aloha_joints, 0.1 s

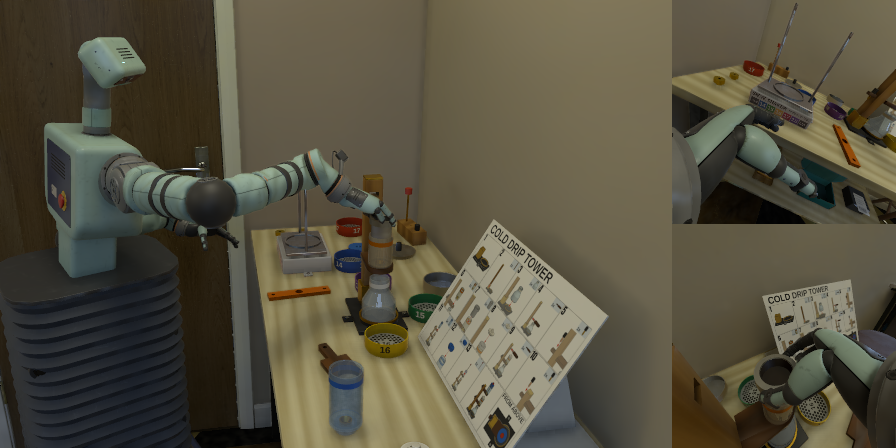R joints 5 98 5 111 71 -77 151, 510 -518 1066, 66 16 -73, 20 -98 -4, 35, tips 12 6 104, 13 70 105, 6 38 53. L joints -5 16 -36 132 27 -52 88, 334 -22 876, 8 -92 -39, -99 -13 11, 81, tips 13 10 103, 18 -89 104, 3 -90 105. Torso joints 238. Base. Camera -366 -1604 1570, 53 77 -35, 82 -57 0
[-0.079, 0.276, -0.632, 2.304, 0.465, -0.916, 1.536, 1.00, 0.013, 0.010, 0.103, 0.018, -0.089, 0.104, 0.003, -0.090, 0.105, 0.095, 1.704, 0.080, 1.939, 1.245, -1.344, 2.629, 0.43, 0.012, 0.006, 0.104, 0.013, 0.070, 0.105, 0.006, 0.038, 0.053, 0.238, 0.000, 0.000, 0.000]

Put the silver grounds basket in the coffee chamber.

[-0.079, 0.276, -0.632, 2.304, 0.465, -0.915, 1.536, 1.00, 0.013, 0.010, 0.103, 0.018, -0.089, 0.104, 0.003, -0.090, 0.105, 0.097, 1.694, 0.066, 1.945, 1.228, -1.342, 2.638, 0.25, 0.014, 0.023, 0.104, 0.014, 0.052, 0.103, 0.006, 0.038, 0.053, 0.238, 0.000, 0.000, 0.000]
